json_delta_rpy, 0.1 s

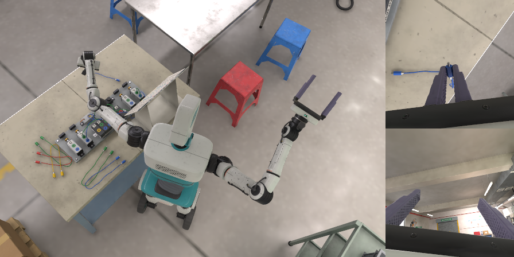R 382 -535 861, 74 -25 63, -13 -96 -23, 128. L 459 754 170, 16 27 -95, -27 94 21, 14. Base. Camera -581 -115 1995, 44 5 -90, 31 -94 10

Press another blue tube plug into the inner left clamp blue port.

{"left": {"position": {"x": -16.5, "y": 15.8, "z": 16.2}, "rotation": {"roll": 1.0, "pitch": 0.6, "yaw": -1.8}, "grip": 0.00}}
